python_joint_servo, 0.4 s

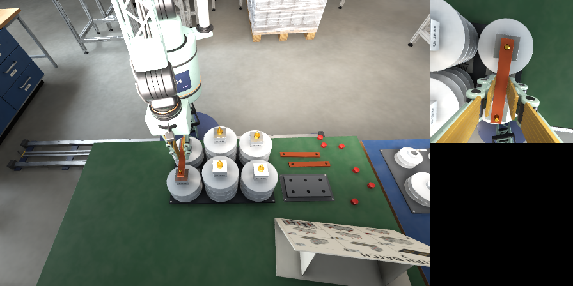R joints 9 37 128 -1 15 11, 614 -92 172, 0 0 -100, -33 -94 0, 23. Torso joints 202. Base. Camera 1078 -78 852, -56 14 -82, 32 94 -6
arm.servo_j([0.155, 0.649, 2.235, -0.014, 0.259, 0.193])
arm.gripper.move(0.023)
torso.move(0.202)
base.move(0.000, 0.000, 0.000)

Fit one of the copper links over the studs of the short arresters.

arm.servo_j([0.155, 0.650, 2.236, -0.013, 0.257, 0.193])
arm.gripper.move(0.042)
